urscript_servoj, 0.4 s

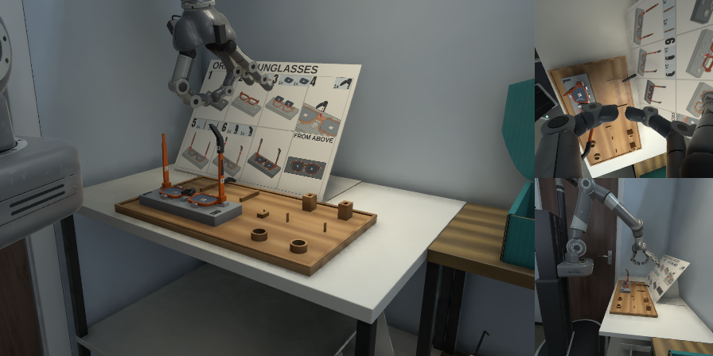R joints -13 8 -25 121 -5 46 2, 533 -85 194, 21 -2 -98, 84 -51 19, 9, tips 0 -20 156, 30 123 158, 0 12 156, -30 122 160. Torso joints 734. Camera -272 -459 305, 91 29 -29, 31 -95 1
servoj([-0.2207, 0.1427, -0.4362, 2.1119, -0.0795, 0.8045, 0.0275])
rq_move(240)
set_thumb([0.000, -0.020, 0.156])
set_index([0.030, 0.123, 0.158])
set_middle([0.000, 0.012, 0.156])
set_ring([-0.030, 0.122, 0.160])
set_torso([0.734])

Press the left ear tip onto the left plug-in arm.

servoj([-0.0666, 0.1794, -0.2965, 2.1795, 0.1185, 0.5462, -0.6993])
rq_move(228)
set_thumb([0.000, -0.021, 0.158])
set_index([0.030, 0.125, 0.157])
set_middle([0.000, 0.019, 0.160])
set_ring([-0.030, 0.126, 0.157])
